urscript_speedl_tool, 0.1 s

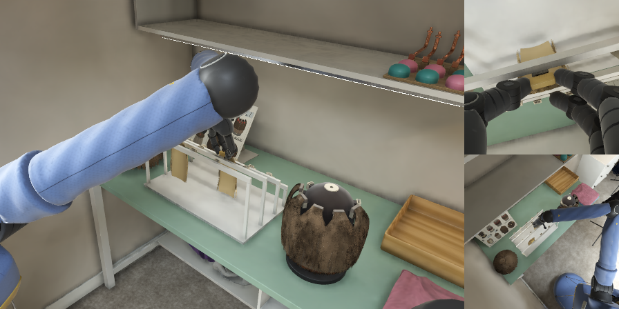R 2 615 1170, 13 96 24, -55 -13 82, 23, tips 0 -23 176, 15 24 178, -15 21 177. Base. Camera 850, 2 47 88, 100 -5 0

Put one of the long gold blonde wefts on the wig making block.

speedl(in_tool([0.000, 0.000, 0.000, 0.00, 0.00, 0.00]), a=5)
rq_move(246)
set_thumb([0.000, 0.011, -0.002])
set_index([0.000, -0.014, -0.002])
set_middle([0.000, -0.012, -0.007])
set_base([0.000, 0.000, 0.00])
